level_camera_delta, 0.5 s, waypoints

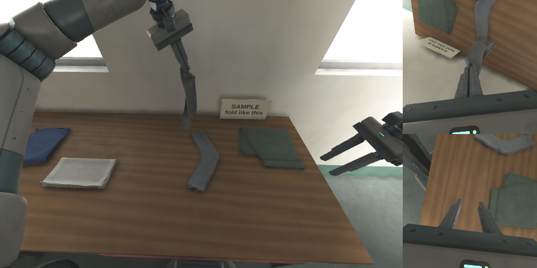R 427 429 269, -42 91 1, 4 0 100, 46. L -62 239 591, 24 92 31, -85 35 -40, 3. Base. Head 2 46. Camera 1449, 0 72 69, 100 0 0

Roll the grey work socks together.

R500500500 L514503529505539503497 B500500500 E501500
